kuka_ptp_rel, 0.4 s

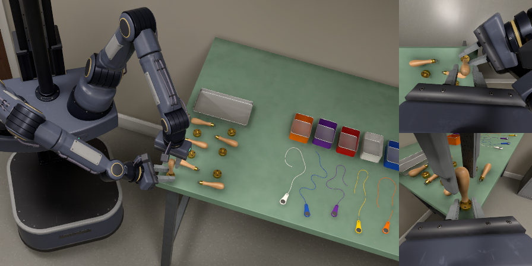R joints -30 73 14 75 68 24 59, 441 338 18, -2 88 -47, 100 2 0, 29. L joints -10 20 -28 97 -11 60 129, 440 343 89, 0 0 -100, -64 -77 0, 33. Torso joints 436. Camera 1443 -24 1693, -55 25 -80, 30 95 9

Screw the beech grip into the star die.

R: GRIP(0.0)
L: PTP_REL {A1 -4.78, A2 1.08, A3 -6.26, A4 -0.03, A5 2.56, A6 -0.34, A7 28.71}
